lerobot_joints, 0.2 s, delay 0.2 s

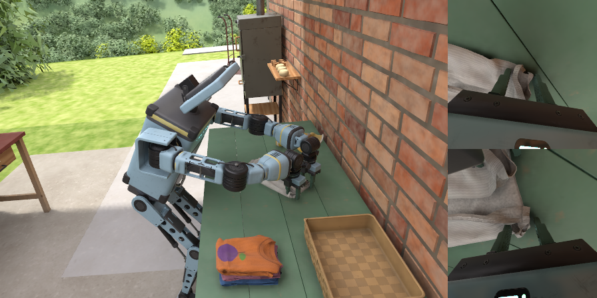R joints 109 11 -90 65 -95 78 -1, 600 -31 795, 0 12 -99, 82 -57 -7, 47. L joints 110 0 -85 33 82 -86 -92, 659 73 799, -4 -1 -100, 82 -58 -3, 47. Torso joints 367. Base. Camera 707 -1350 1717, -28 85 -45, 96 26 -9
{"right_j1.pos": 109.4, "right_j2.pos": 11.1, "right_j3.pos": -89.8, "right_j4.pos": 65.1, "right_j5.pos": -94.5, "right_j6.pos": 78.3, "right_j7.pos": -1.1, "right_grip.pos": 42, "left_j1.pos": 109.8, "left_j2.pos": -0.3, "left_j3.pos": -85.2, "left_j4.pos": 33.4, "left_j5.pos": 82.3, "left_j6.pos": -86.0, "left_j7.pos": -91.6, "left_grip.pos": 42, "t1.pos": 367.4, "forward.pos": 0.0, "left.pos": 0.0, "turn_left.pos": 0.0}

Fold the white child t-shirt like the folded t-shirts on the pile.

{"right_j1.pos": 109.2, "right_j2.pos": 11.0, "right_j3.pos": -90.1, "right_j4.pos": 64.9, "right_j5.pos": -94.9, "right_j6.pos": 77.9, "right_j7.pos": -1.2, "right_grip.pos": 42, "left_j1.pos": 109.2, "left_j2.pos": -0.9, "left_j3.pos": -85.2, "left_j4.pos": 32.2, "left_j5.pos": 82.1, "left_j6.pos": -85.4, "left_j7.pos": -92.2, "left_grip.pos": 42, "t1.pos": 367.2, "forward.pos": 0.0, "left.pos": 0.1, "turn_left.pos": 0.0}
